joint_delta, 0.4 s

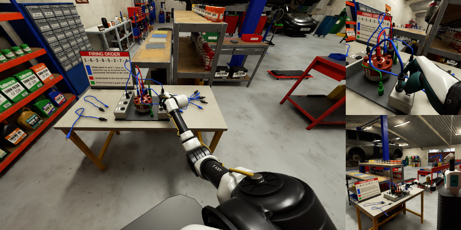R joints 34 14 79 17 -49 29, 689 -310 136, 47 34 -82, 85 -43 31, 6, tips 15 32 123, 15 63 125, 7 45 63, -10 43 56, -22 42 51. Torso joints 365. Base. Head -30 42. Camera 77 -46 652, 62 -37 -69, -50 -87 1

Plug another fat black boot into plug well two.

R496494496482512490494t506539480i510455472m500500500r500500500l500500500 B500500500
